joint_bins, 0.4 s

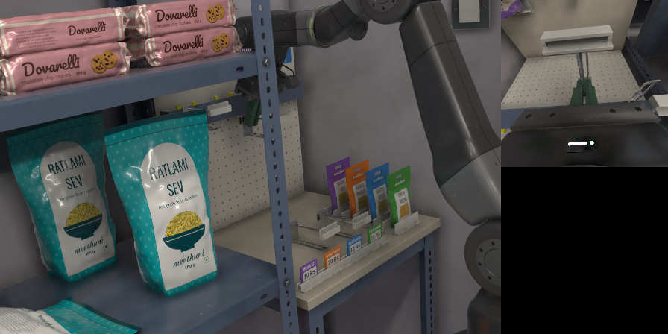R joints -18 33 58 1 63 -4, 696 140 282, 41 15 -90, -36 93 0, 4. Torso joints 332. Base. Camera -539 658 547, 89 -36 -27, -40 -91 -10

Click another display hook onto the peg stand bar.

128 148 64 128 172 132 13 128 128 128 128
